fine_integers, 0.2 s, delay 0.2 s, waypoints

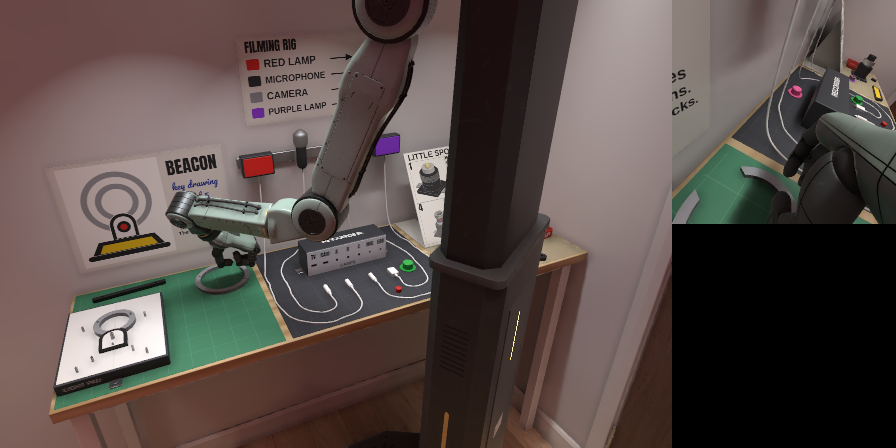R 557 16 850, 24 -7 -97, -47 -88 -5, 10, tips 22 36 129, 24 77 130, 8 52 89, -13 49 80. Base. Camera -313 674 1493, 55 -70 -45, -80 -60 -3
55717,1646,85044,30117,-7635,4017,983,2235,3575,12904,2367,7704,13019,791,5231,8949,-1349,4853,7965,0,0,0

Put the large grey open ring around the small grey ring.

55207,1014,84214,29245,-9882,3186,989,2240,3579,12913,2362,7718,13026,790,5241,8949,-1352,4861,7965,34,0,8
